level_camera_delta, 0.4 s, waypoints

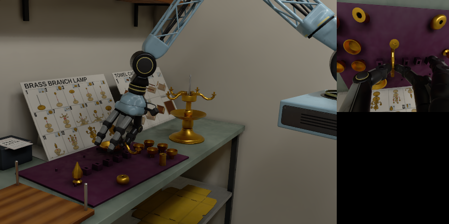R -134 388 1199, -20 98 -1, -57 -12 -81, 3, tips 0 -15 175, 30 98 175, 0 12 178, -30 99 174. Camera 476, 1 23 97, 100 -5 0

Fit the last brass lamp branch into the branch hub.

R562448564498520504497t500518491i500496502m500472486r500496501
